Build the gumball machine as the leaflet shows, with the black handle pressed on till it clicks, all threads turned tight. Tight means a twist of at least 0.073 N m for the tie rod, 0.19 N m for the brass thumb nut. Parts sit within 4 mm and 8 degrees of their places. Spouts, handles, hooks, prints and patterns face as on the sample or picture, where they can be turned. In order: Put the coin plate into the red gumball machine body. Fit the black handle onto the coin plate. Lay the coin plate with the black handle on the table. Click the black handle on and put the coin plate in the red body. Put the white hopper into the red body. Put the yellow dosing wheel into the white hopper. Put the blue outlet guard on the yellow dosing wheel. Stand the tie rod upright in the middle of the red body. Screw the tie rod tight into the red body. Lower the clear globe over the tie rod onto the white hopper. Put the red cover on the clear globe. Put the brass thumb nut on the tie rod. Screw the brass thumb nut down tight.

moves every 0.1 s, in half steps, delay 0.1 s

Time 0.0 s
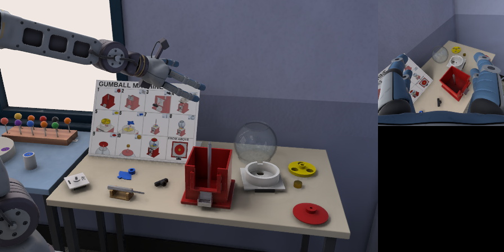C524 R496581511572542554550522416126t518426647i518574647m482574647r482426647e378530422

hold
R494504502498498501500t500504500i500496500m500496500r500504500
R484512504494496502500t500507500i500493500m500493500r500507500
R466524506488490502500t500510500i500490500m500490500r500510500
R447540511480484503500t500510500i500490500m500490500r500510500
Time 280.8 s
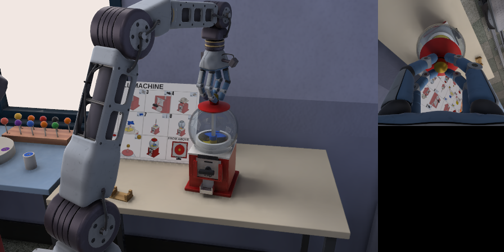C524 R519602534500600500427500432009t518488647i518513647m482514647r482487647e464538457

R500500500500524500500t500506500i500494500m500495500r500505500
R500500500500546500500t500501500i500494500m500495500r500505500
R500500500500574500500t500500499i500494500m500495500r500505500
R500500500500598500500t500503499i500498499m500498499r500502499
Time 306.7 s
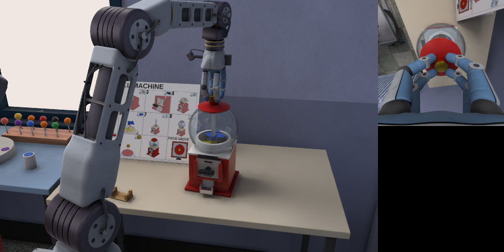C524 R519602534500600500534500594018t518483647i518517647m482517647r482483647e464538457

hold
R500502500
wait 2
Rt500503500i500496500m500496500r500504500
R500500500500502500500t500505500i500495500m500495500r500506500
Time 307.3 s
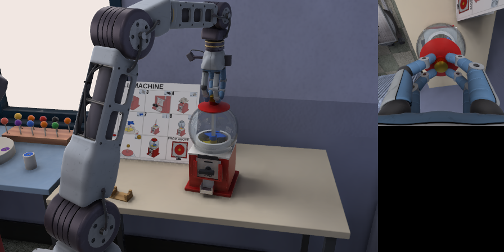C524 R519602534500600500534500594018t518483647i518517647m482517647r482483647e464538457

R500500500500504500500t500505500i500495500m500495500
R500500500500504500500t500505500i500494500m500495500r500506500
R500500500500504500500t500505500i500494500m500495500r500506500
R500500500500506500500t500505500i500494500m500495500r500506500
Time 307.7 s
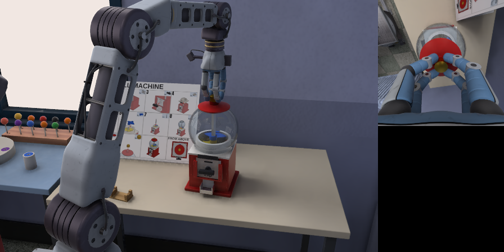C524 R519602534500600500536500593007t518488647i518512647m482512647r482489647e464538457

R500500500500524500500t500505500i500499500m500495500r500503500
R500500500500546500500t500501499i500497498m500498499r500503498
R500502500500576500500t500513493i500479489m500481490r500520489
R500502500500598500500t500525485i500465477m500466477r500535477
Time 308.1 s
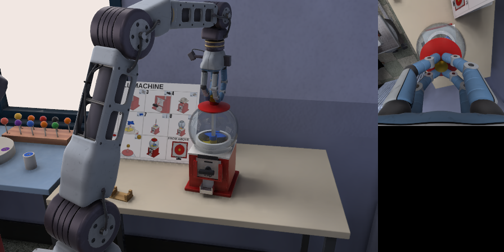C524 R519602534500600500556500583001t518491647i518508647m482509647r482493647e464538457

R500500500500608500500t500525484i500465476m500463474r500535475
R498496501500610500500t500522486m500463474r500532477
R498496501502612499500t499527482i500466473m500459469r500531475
R498498501502610499500t499529480i500464470m500455465r500533472
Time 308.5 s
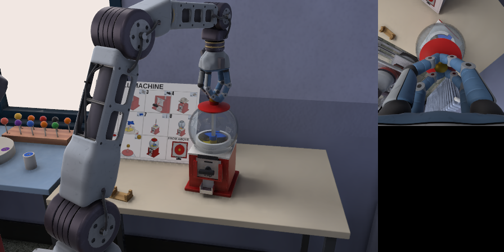C524 R519602534500600499595500532000t519495645i518500643m482510647r482502642e464538458

R500498500500592500500
R500498500500568500500t499530479i500465471m500454464
R500498500500538500500
Rr500533472
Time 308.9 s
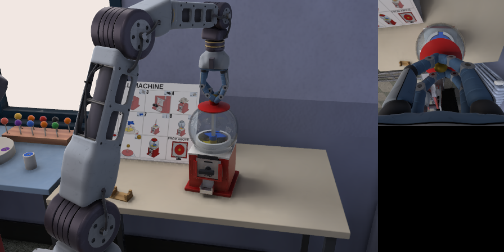C524 R519602534500600500594500466000t519493646i518499642m482510647r482503642e464538457

hold
R498500501
R498500501500504500500i500466472
R500500500500514500500
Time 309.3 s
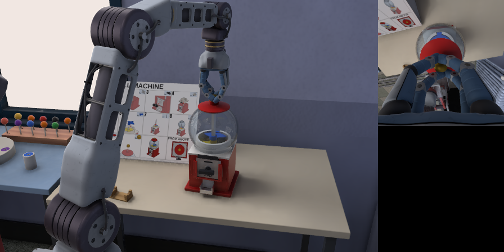C524 R519602534500600500593500464000t519493646i518499642m482510647r482503642e464538457

R500500500500528500500
R500500500500544500500
R500502500500558500500
R500502500500566500500i500467472
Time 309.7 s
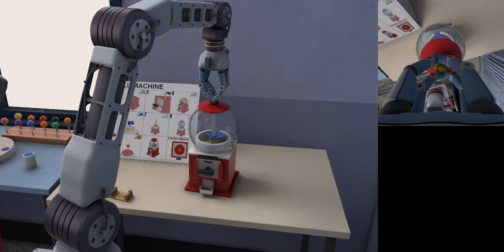C524 R519602534500600500583500444000t519493646i518498642m482509646r482503642e464538457

R500502500500566500500t499532478m500456465
R500502500500556500500
R500502500500542500500
R500502500500524500500
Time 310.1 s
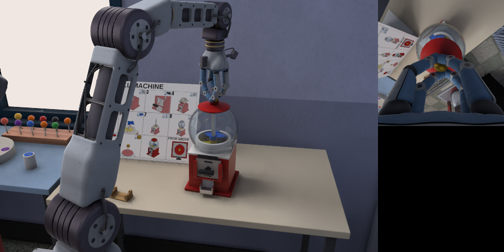C524 R519602534500600500553500415000t519492646i518498642m482509646r482503642e464538457

hold
hold
Rt499516490i500485490m500471482r500516489
Rt499482500i500511502m500509499r500490501
